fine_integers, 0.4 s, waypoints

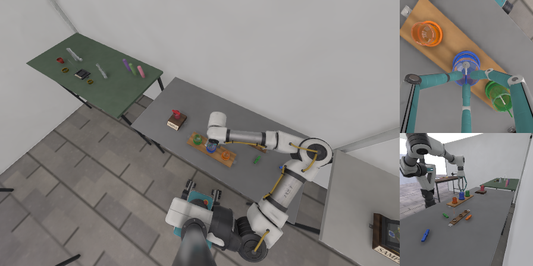R 454 42 111, 0 0 -100, 0 100 0, 16, tips 0 -14 199, 12 7 200, -13 7 200. Base. Camera 137 15 943, 40 14 -91, 33 -95 0
45432,4176,11092,-33,-31412,-37,1576,0,-1421,19917,1218,725,19951,-1252,721,19953,0,0,0

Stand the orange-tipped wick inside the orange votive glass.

46212,1726,15629,-37,-31412,-41,1587,0,-1384,19911,1223,740,19946,-1268,718,19948,2,8,1
